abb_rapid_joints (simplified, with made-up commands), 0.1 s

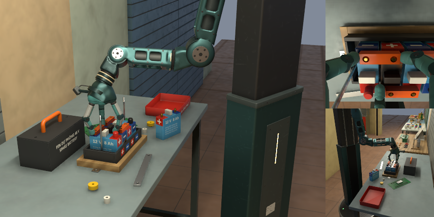R joints -48 4 90 29 -65 132, 293 309 889, 0 0 -100, 1 -100 0, 68, tips 0 -43 153, 38 22 153, -35 20 152. Torso joints 841. Base. Camera -842 1039 1450, 71 -62 -35, -66 -75 0
MoveAbsJ [-48.0,3.5,90.3,28.9,-64.9,132.0], v10, fine, tool0;
g_MoveTo 68.5;
Set_thumb [0.0,-43.4,152.8];
Set_index [38.0,21.9,152.8];
Set_middle [-35.0,20.2,152.5];
Set_torso [840.9];
Set_base [0.0,0.0,0.0];

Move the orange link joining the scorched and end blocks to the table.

g_MoveTo 31.0;
Set_thumb [0.0,-26.1,147.8];
Set_index [15.7,9.3,145.3];
Set_middle [-16.5,9.4,145.8];
Set_base [-0.1,0.0,0.0];
